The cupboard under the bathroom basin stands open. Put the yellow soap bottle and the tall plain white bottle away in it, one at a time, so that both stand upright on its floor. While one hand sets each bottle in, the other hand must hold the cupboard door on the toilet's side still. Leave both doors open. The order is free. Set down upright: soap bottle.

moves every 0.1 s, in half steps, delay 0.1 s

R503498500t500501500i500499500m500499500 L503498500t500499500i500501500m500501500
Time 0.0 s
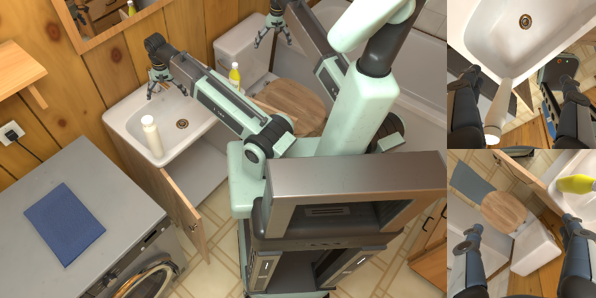C556 R548729545500600500400500495126t500425646i512574647m488574647e558673523 L436737478500600500600500505126t500575645i512426647m488426647e455681462

R503496497500498500500t500512500i500488500m500488500 L501496498500502500500t500488500i500512500m500512500
R507492492503494500500 L501496496497504500500i500512500m500512500
R513484482504490501500t500511499i500489499m500489499 L499494492493510499500t500489500i500511500m500511500
R519474472509482502500t500507499i500490499m500490499 L499492483489514501500t500493499i500504499m500504499
R526462457511474502500t500506500i500489500m500489500 L498488477483522501500t500495500i500504500m500504500
R534452445514466502500t500506500i500488500m500488500 L496484470479528503500t500501500i500501500m500501500
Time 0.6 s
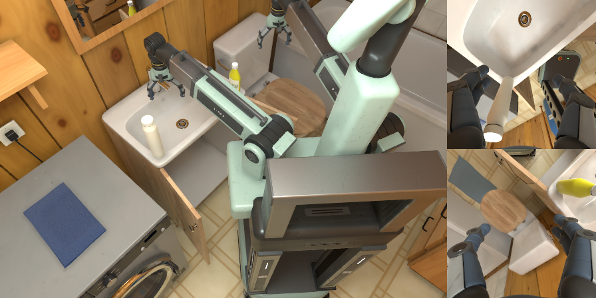C556 R549727543500600502400500491103t500439645i512559647m488559647e560672520 L436736477500600497600500501105t500561646i512439647m488439647e454681462

R539444436517460504500t500506500i500488500m500488500 L496482465475534502500t500496502i500509501m500509501
R543438429519456506500t500507500i500488500m500488500 L494482461472538502500t500499500i500502500m500502500
R544434424520454507500t500508500i500488500m500488500 L497482458469540505500t500491501i500507501m500507501
R545432420520452507500t500509500i500495500m500495500 L497482458469540508500t500481500i500514501m500514501
R545432420519452508500t500509500i500495500m500495500 L498480456471542509500t500498500i500502500m500502500
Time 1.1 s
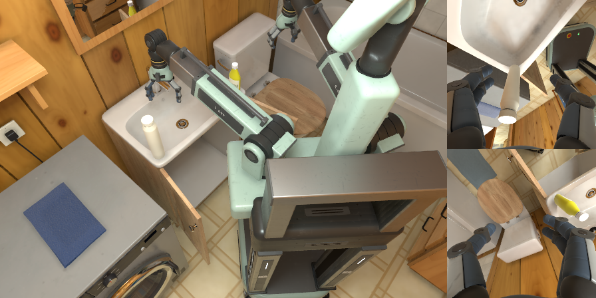C556 R556716531495599513406500465076t500449646i512541647m488541647e569665502 L434734470496598482598500479095t500557646i512445647m488445647e455680465

R543432419518452510500t500509500i500497500m500497500 L498480456472542511500t500506499i500495499m500495499
R543432419518452513500t500509500 L497480455471542512500
R542432417518452513500t500503500i500495500m500495500 L497482455471540515500
R542432417517452514500t500511498i500489498m500489498 L497482458473540516500
R541434419514454515500t500505499i500496499m500496499 L497482458474540518500
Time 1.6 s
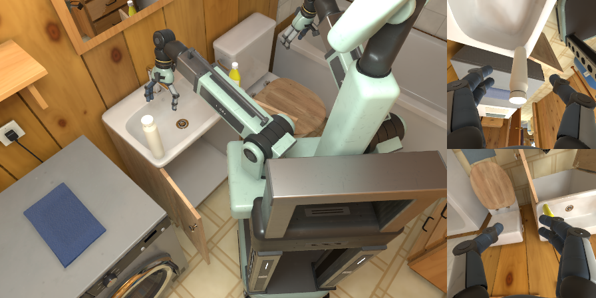C556 R565702514480595523424500435057t500461646i512535647m488535647e586656478 L433730460480591465587500450096t500557646i512444647m488444647e464680464

R536440428512458513500t500501500i500503500m500503500 L499482462477536515500i500499500m500499500
R531448437510464513500 L497484466480530514500
R523460451508472509500 L498488475485524511500
R517470465506480508500 L500492482489518509500
R513482479503488505500
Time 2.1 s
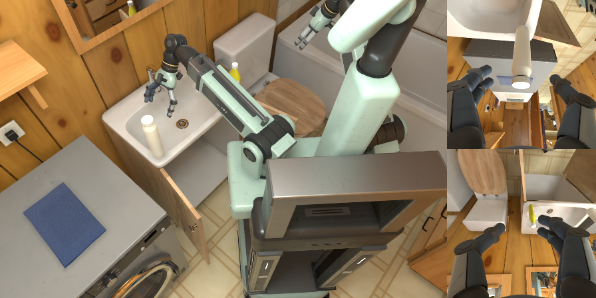C556 R570692502467591524442500418055t500464645i512535646m488535646e596651468 L432727453464584460575500433097t500557646i512443647m488443647e471682460

L500496494
R504496495 L500498497499502502500
L500498500
hold
hold
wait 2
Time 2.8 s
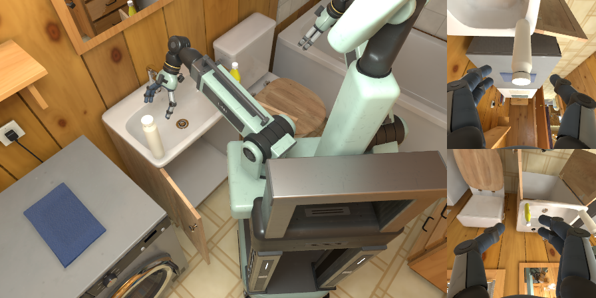C556 R572690499464590523447500415055t500463645i512536646m488536646e599650466 L432726451460582459571500430097t500557646i512443647m488443647e473683459

R502498501
L502498501
hold
R502498501
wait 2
L498504496
L494514492
L486532483
L478546476t500497500i500504500m500504500
L469560468t500495500i500503500m500503500
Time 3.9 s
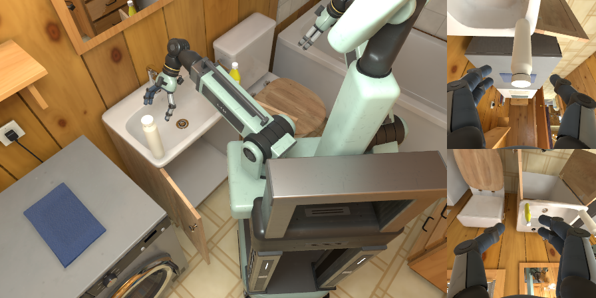C556 R572689499464590523447500416055t500463645i512536646m488536646e599650466 L430730450460582459571500430096t500557646i512444647m488444647e472686457

L466568466i500504500m500504500
L466568466i500505500m500505500
L469562468t500493500
L475552474i500505500m500505500
L480542477t500493500i500510500m500510500
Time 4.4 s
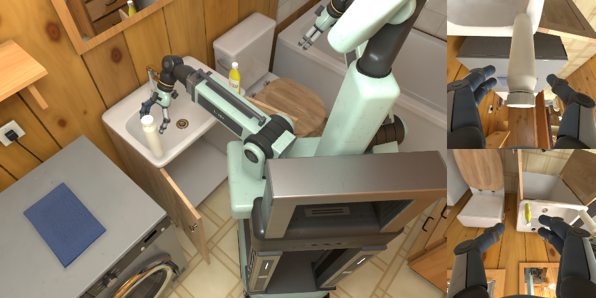C556 R572689499464590523447500416055t500463645i512536646m488536646e599650466 L424742444460582459571500430083t500550646i512450647m488450647e468694453

L486532483t500493500i500512500m500512500
L489522488t500494500i500512500m500512500
Lt500494500i500512500m500512500
L497504497t500495500i500512500m500512500
Lt500489500i500511500m500511500
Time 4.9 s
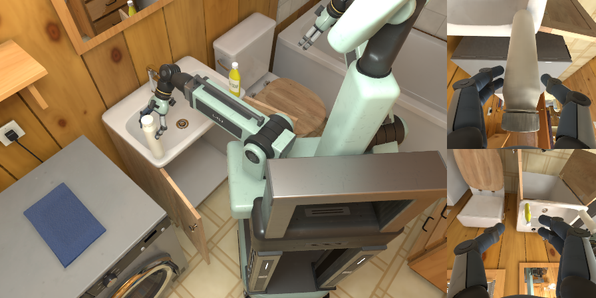C556 R572689499464590523447500415055t500463645i512536646m488536646e599650466 L422748441460582459571500430056t500540646i512467647m488467647e466699450

Lt500488500i500500499m500505500
Lt500499499i500501499m500501499
Lt500495498i500508498m500506498
Lt500490497i500515497m500513497
L502492501t500484496i500516497m500514497
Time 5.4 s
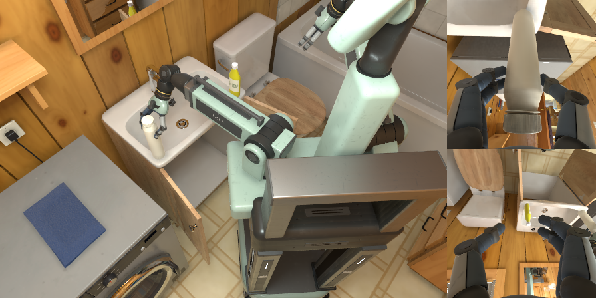C556 R572690499464590523447500416055t500463645i512536646m488536646e599650466 L421748441460582459571500430050t500537646i512469646m488471646e466699450

L503482503i500514497m500512497
L508470507502502501500t500482496i500514497
L515458516
L531456532
L546456550500504500500
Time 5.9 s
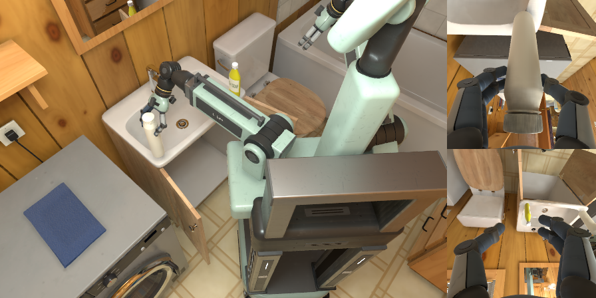C556 R572689499464590523447500416055t500463645i512536646m488536646e599650466 L423744442459582460571501429048t500536645i512470646m488472646e466697450

L566460570500506500500
L582464583500508500500
L596468591500508500500
L606472594500510500500
L615478593500510500500
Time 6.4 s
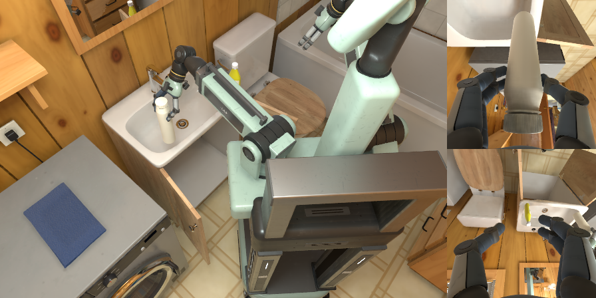C556 R572690499464590523447500416055t500463645i512536646m488536646e599650466 L436737456457582462568501426048t500536645i512470646m488472646e477692459

L619482592500512500500
L623488587498514499500
L627492583498516499500
L631496578500518497500
L633502572501518498500
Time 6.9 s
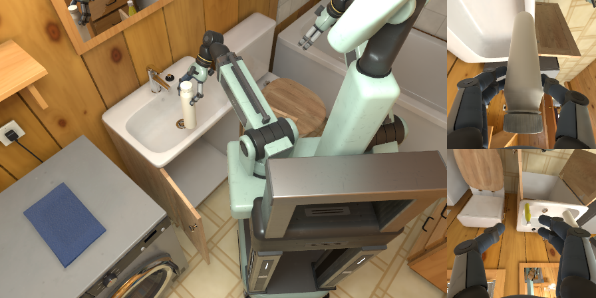C556 R572690499464590523446500416055t500463645i512536646m488536646e599650466 L462734475453582466560500420048t500536645i512470646m488472646e500689473

L637508565501518498500
L638514558500518500500
L640524549500516500500
L639534540500516500500
L631550531501512498500
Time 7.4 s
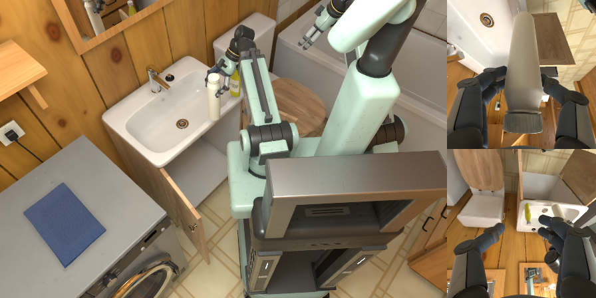C556 R572690499464590523446500416055t500463645i512536646m488536646e599650466 L488738486449581472550501413048t500536645i512470646m488472646e522692479

L620564523500512497500
L602586516500510497500
L583606511
L561624505500506500500
L545634499501508498500
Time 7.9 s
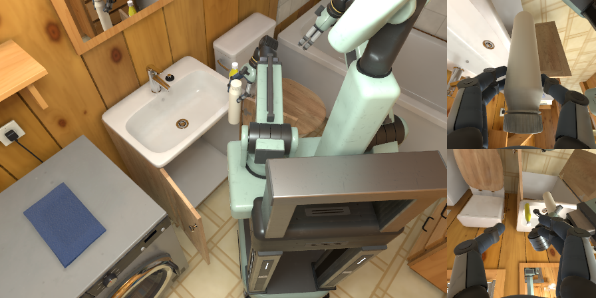C556 R572690499464590523447500416055t500463645i512536646m488536646e599650466 L508755490448582475544500410048t500536645i512470646m488472646e537705480

L531640495501510498500
L519642490501510498500
L509642484501512498500
L500640479500514497500
L491628477500514497500
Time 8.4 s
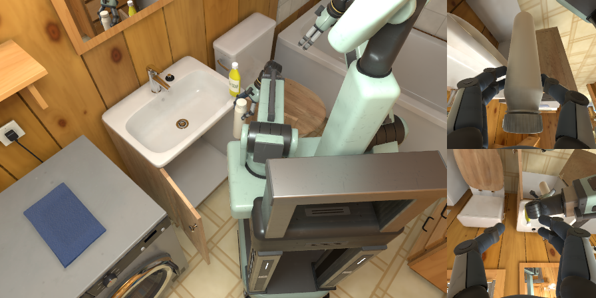C556 R572690499464590523447500416055t500463645i512536646m488536646e599650466 L512781488446582478538501408048t500536645i512470646m488472646e541723478

L481612476500514497500
L474590481500514500500
L472572484500512500500
L474550491500510500500
L478532495
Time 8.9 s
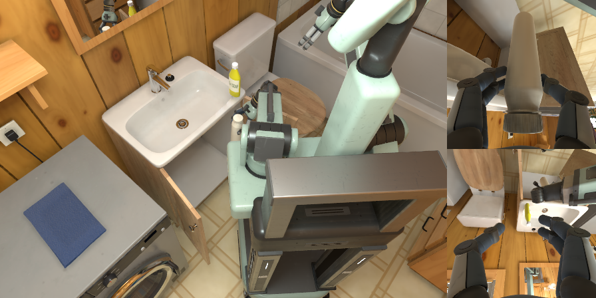C556 R572690499464590523447500416055t500463645i512536646m488536646e599650466 L508801485445582483530500405048t500536645i512470646m488472646e539740473

L487516497501504498500
L493506499
L498500499500502500500
hold
hold
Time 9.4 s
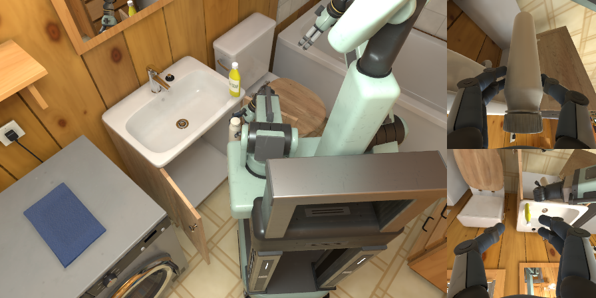C556 R572690499464590523447500416055t500463645i512536646m488536646e599650466 L505805484445582485527500404048t500536645i512470646m488472646e537743471

hold
R500502500 L500500500
R500508500e500508500 L500506500e500508503
R500516500e500518500 L500516500e500516500
R502526501e500526500 L500524500e500526500
R502534501e500534500 L502532501e500534503
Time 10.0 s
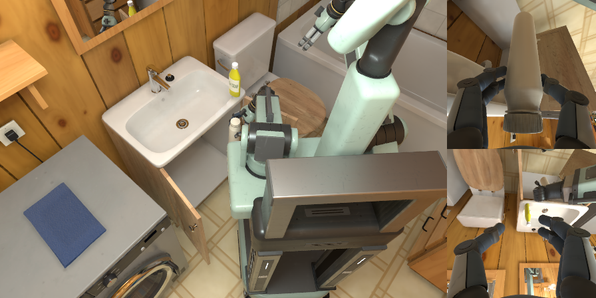C556 R572691499464590523447500416055t500463645i512536646m488536646e599651466 L505806484445582485527500404048t500536645i512470646m488472646e537744471

R502542501e500544500 L502540501e500542500
R500550500e500552500 L502550501e500552500
R500558500e500560500 L500558500e500558500
R500566500e500566500 L500564500e500564500
R500564500e500564500 L500562500e500562500
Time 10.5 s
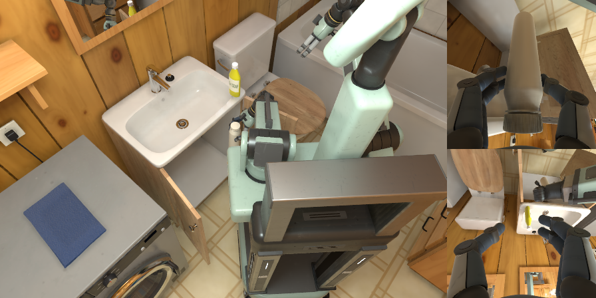C556 R572701499464590523447500416055t500463645i512536646m488536646e599663466 L505816484445582485527500404048t500536645i512470646m488472646e537756471

R500556500e500556500 L500554500e500554503
R500550500e500552500 L500548500e500550500
R500554500e500554500 L500552500e500554500
R500550500e500552500 L500548500e500550500
R500552500e500552500 L500550500e500552500
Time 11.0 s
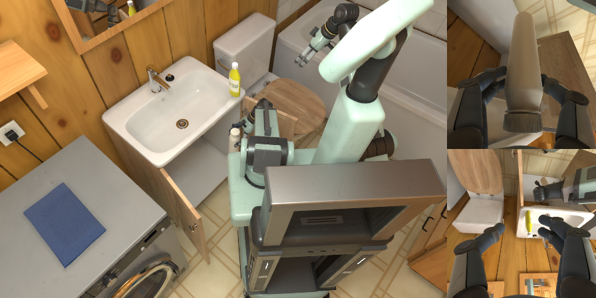C556 R572712499464590523447500416055t500463645i512536646m488536646e599674466 L505827484445582485527500404048t500536645i512470646m488472646e537766472

R500546500e500548500 L502544501e500546500
R500544500e500546500 L502542501e500544500
R500544500e500546500 L502542501e500544500
R500544500e500546500 L500542500e501544498
R500542500e500544500 L500542500e501544498
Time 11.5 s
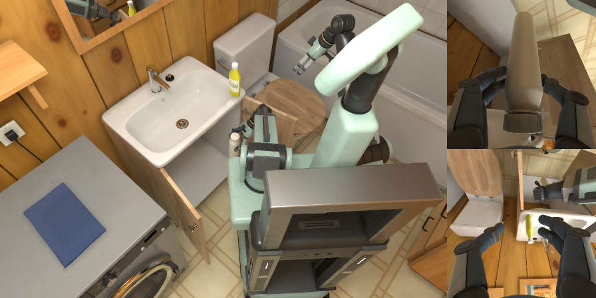C556 R572722499464590523447500415055t500463645i512536646m488536646e599683466 L505836484445582485527500404048t500536645i512470646m488472646e537776472

R500542500e500544500 L500540500e501542498
R500540500e500542500 L500540500e501542498
R501542498e500544500 L500540500e500544500
R502548501e500550500 L500548500e500550500
R502554501e499556502 L500552500e500554500
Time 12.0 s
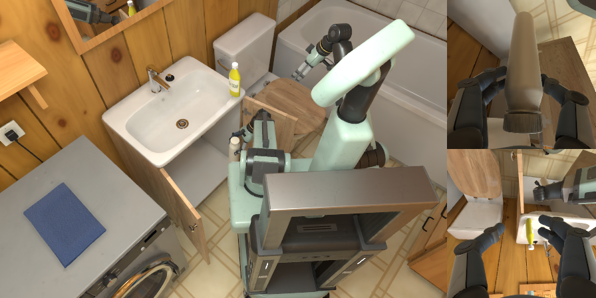C556 R572729499464590523447500415055t500463645i512536646m488536646e599690466 L505844484445582485527500404048t500536645i512470646m488472646e537782472

R502558501e500560500 L500556500e500558500
R500558500e500560500 L502556501e501558498
R500556500e500558500 L503554500e500556500
R500554500e500556500 L503554500e501556498
R500558500e500558500 L500556500e500558500
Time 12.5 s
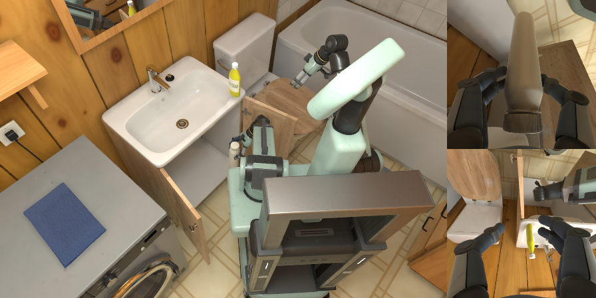C556 R572740499464590523447500416055t500463645i512536646m488536646e599701466 L505855484445582485527500404048t500536645i512470646m488472646e537793472

R500554500e500556500 L500552500e500554500
R500556500e500558500 L500554500e500556500
R500558500e500560500 L500556500e500558500
R501560498e500562500 L500558500e500560500
R500558500e500560500 L500556500e500558500
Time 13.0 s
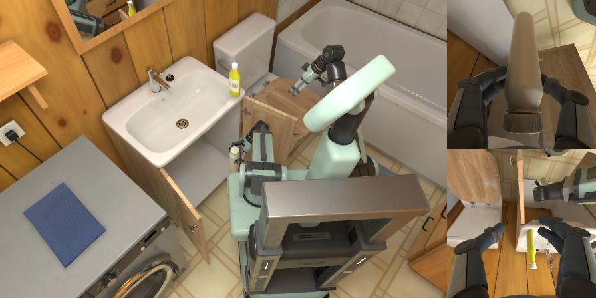C556 R572753499464590523447500416055t500463645i512536646m488536646e599714466 L505868484445582485527500404048t500536645i512470646m488472646e537807471

R500560500e500562500 L500558500e500560500
R500560500e500562500 L500558500e500560500
R500562500e500564500 L502562501e500562500
R500556500e500558500 L502556501e500558500
R500554500e500556500 L502552501e500554500
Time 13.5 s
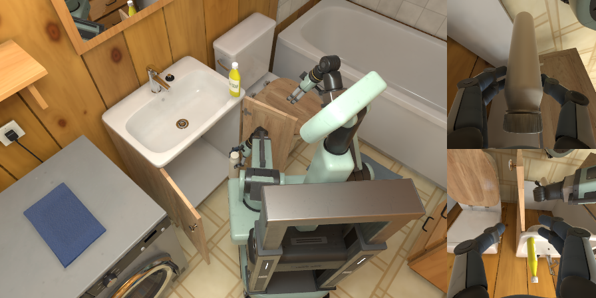C556 R572765499464590523447500416055t500463645i512536646m488536646e599726466 L505880484445582485527500404048t500536645i512470646m488472646e537819472

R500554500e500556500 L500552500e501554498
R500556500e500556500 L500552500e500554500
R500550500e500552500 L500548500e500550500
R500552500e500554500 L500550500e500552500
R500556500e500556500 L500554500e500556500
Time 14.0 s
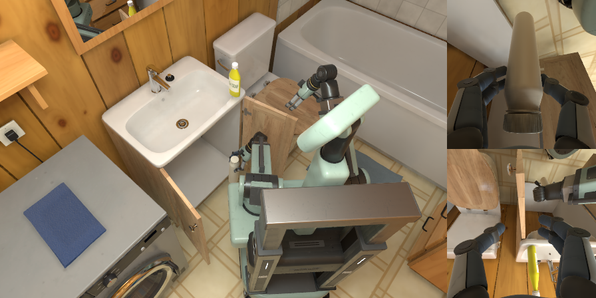C556 R572775499464590523447500415055t500463645i512536646m488536646e599737466 L505890484445582485527500404048t500536645i512470646m488472646e537829472

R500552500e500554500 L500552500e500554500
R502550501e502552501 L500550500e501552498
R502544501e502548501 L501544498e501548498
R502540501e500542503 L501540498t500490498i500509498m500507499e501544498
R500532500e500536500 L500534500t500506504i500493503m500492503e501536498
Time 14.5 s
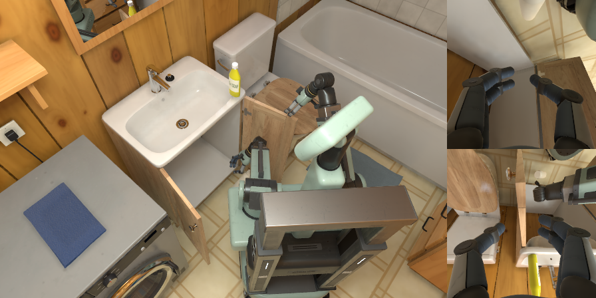C556 R572784499464590523447500415055t500463645i512536646m488536646e599745466 L505899484445582485527500404022t500521642i512482644m488482644e537838471

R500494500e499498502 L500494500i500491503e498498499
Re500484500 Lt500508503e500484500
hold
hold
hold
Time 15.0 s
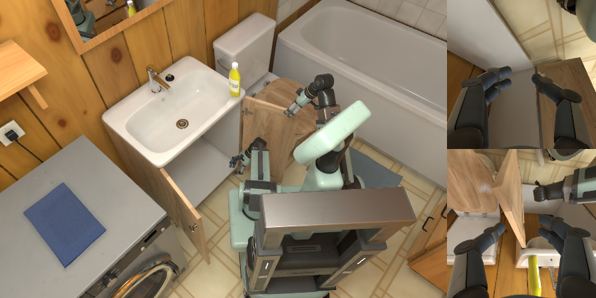C556 R572785499464590523447500415055t500463645i512536646m488536646e599746466 L505900484445582485527500404034t500526645i512475646m488475646e537838471

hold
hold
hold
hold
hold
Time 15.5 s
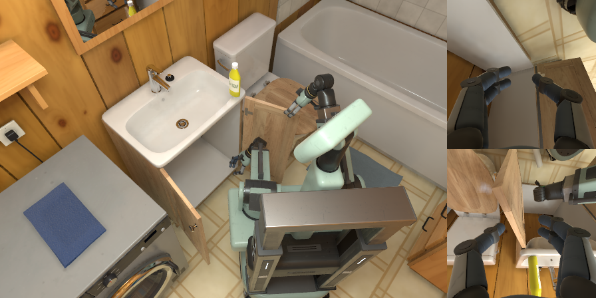C556 R572785499464590523447500416055t500463645i512536646m488536646e599746466 L505900484445582485527500404035t500527645i512475646m488475646e537839471

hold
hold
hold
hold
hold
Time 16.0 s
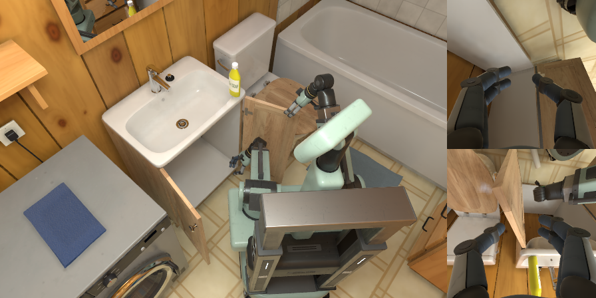C556 R572785499464590523447500416055t500463645i512536646m488536646e599746466 L505900484445582485527500404035t500527645i512475646m488475646e537839471

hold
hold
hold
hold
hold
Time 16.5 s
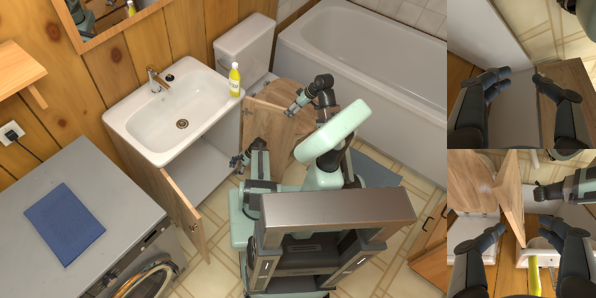C556 R572785499464590523447500416055t500463645i512536646m488536646e599746466 L505900484445582485527500404035t500527645i512475646m488475646e537839471

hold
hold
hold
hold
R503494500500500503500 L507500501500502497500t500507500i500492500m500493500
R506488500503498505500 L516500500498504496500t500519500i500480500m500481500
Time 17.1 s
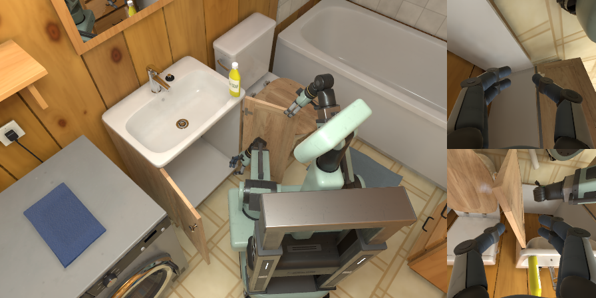C556 R572785499464590523447500415055t500463645i512536646m488536646e599746466 L505900484445582485527500404035t500527645i512475646m488474646e537839471

R511476502507498511500 L533502499496508489500t500524500i500475500m500475500
R517466502510496516500 L547504498495512485500t500519500
R523452501515496523500 L559506495493516481500
R528440501518494528500 L568508495493518478500
R534428503521494534500 L573508494492520475500m500499500
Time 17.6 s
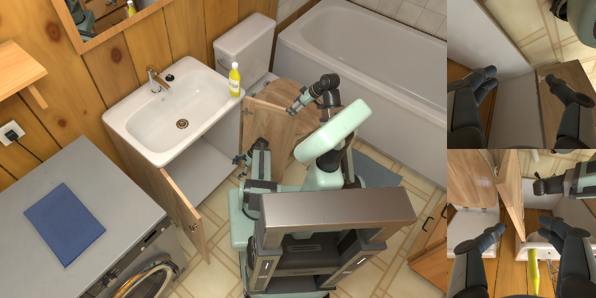C556 R575780499455585527448500414055t500463645i512536646m488536646e606744464 L513901484451586486520496402084t500551646i512450647m488450647e541837470

R538420501523492538500 L578510495492520475500
R541416501523492541500 L578510495491520474500
R543414500523492541500 L578510495491520474500
R543412500522492542500 L578508495492520472500
R543410500522492542500 L576508497494520474500
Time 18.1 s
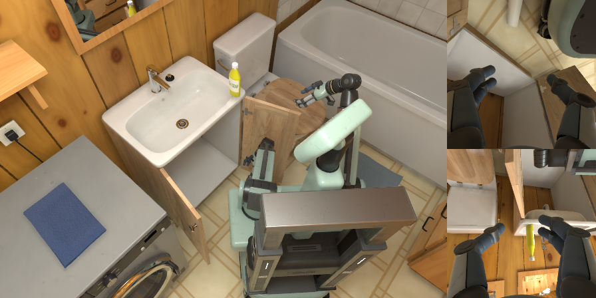C556 R582764500434566536453500412055t500463645i512536646m488536646e622741460 L528903483464592487505488401086t500552646i512449646m488449647e546836469

R544408498522492542500 L572508496492520475500
R545406497522494542500 L565508498493518478500
R542408494520494541500 L555506497493514481500
R539412494519496540500 L547504498495512485500
R534424495515496534500 L534504497496508489500
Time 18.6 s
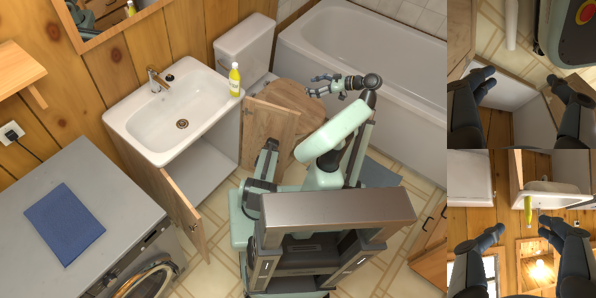C556 R589747499418542539456500410055t500463645i512536646m488536646e633739459 L541905482475596486492484402086t500552646i512449646m488449647e550836469

R529436494515496529500 L525502498498506490500
R522452495510496522500 L514502499
R515466497508498515500
R507480498
R503490500502500504500
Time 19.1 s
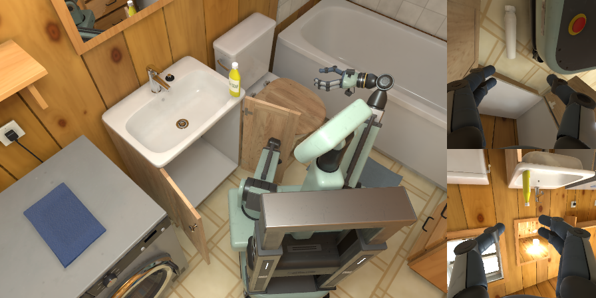C556 R594735498411523540459500409055t500463645i512536646m488536646e641738458 L546906482480597485487483402086t500552646i512449646m488449647e551836469

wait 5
R497498500
L497498500
hold
hold
L500500500
hold
hold
R500502500 L500500500
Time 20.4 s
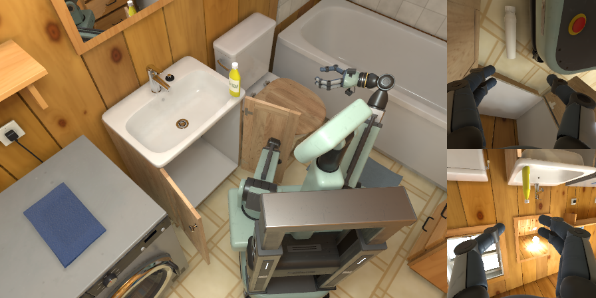C556 R594733498411521540459500409055t500463645i512536646m488536646e641738457 L546906482481597485487483402086t500552646i512449646m488449647e551836469

R500508500 L500506500
R500516500e500518500 L500516500e500516500
R500528500e500528500 L500528500e502530501
R499538502e500540500 L500538500e500542500
R499548502e500550500 L500548500e500550500
R499558502e500560500 L500558500e500560500
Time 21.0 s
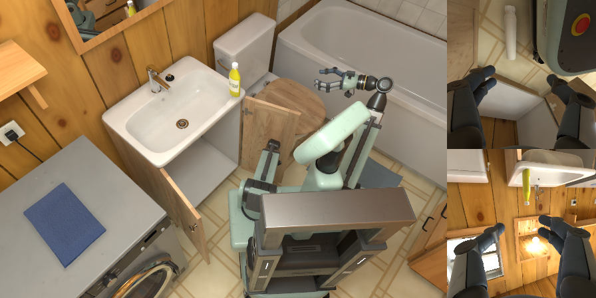C556 R594738498411521540459500409055t500463645i512536646m488536646e641744457 L546911482481597485487483402086t500552646i512449646m488449647e551842469

R500568500e500570500 L500568500e502568501
R500574500e500576500 L500576500e502574501
R500574500e500574500 L500574500e502572501
R500564500e500566500 L500564500e502564501
R500560500e500560500 L500558500e500560500
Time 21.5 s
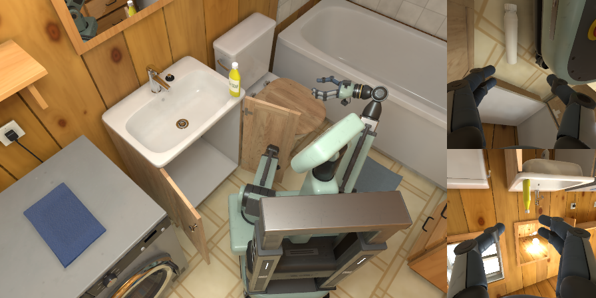C556 R594752498411521540459500409055t500463645i512536646m488536646e641758457 L546924482481597485487483402086t500552646i512449646m488449647e551855469

R500558500e500558500 L500558500e500558503
R499556502e500558500 L500556500e500558500
R499556502e500558500 L499558502e500558500
R499558502e500560500 L500558500e500560500
R500560500e500562500 L500560500e500562500
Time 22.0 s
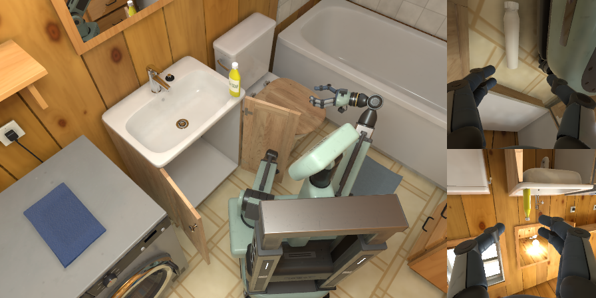C556 R594762498411521540459500409055t500463645i512536646m488536646e641767457 L546935482481597485487483402086t500552646i512449646m488449647e551864469

R500562500e500564500 L500562500e500562500
R500562500e500564500 L500562500e500564500
R500562500e500564500 L500562500e500564500
R500562500e500564500 L500562500e500564500
R500564500e500566500 L500564500e502564501
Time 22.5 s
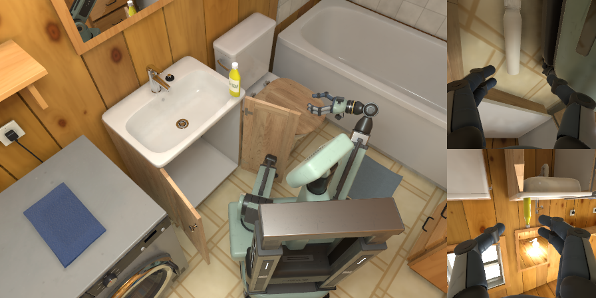C556 R595776498411521540459500409055t500463645i512536646m488536646e641782457 L546948482481597485487483402086t500552646i512449646m488449647e551879469

R500562500e500564500 L500562500e502564501
R499564502e500564500 L500564500e502564501
R499562502e500564500 L500562500e500564500
R499562502e500562500 L499562502e500562503
R500558500e500560500 L500558500e500560500
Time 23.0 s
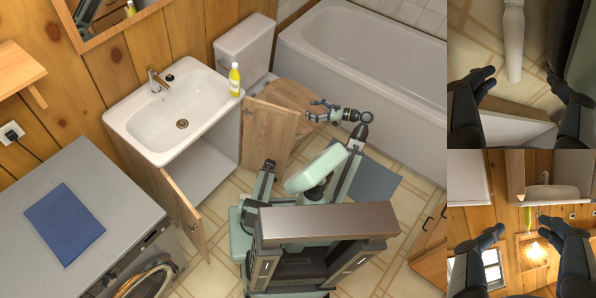C556 R594788498411521540459500409055t500463645i512536646m488536646e641794457 L546961482481597485487483402086t500552646i512449646m488449647e551891469

R500558500e500560500 L500560500e500560500
R500560500e500562500 L500560500e500562500
R500558500e500560500 L500558500e500560500
R500552500e500556500 L500552500e500554500
R500542500e500544500 L500542500e500546497
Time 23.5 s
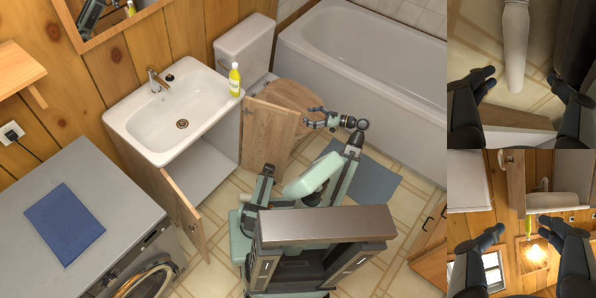C556 R595799498411521540459500409055t500463645i512536646m488536646e641804457 L546971482481597485487483402086t500552646i512449646m488449647e551901469

R500530500 L500530500
R500518500e500520500 L500518500e500520500
hold
hold
hold
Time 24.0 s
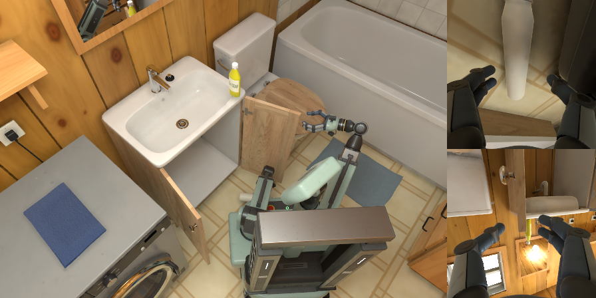C556 R595805498411521540459500409055t500463645i512536646m488536646e641810457 L546977482481597485487483402086t500552646i512449646m488449647e551907469

hold
R492500503 L500508500502502501500
R484500507 L500518500503502503500
R470500514 L500534500505502504500
R459500517t500504500i500496500m500496500 L500548500508502507500t500499500i500501500
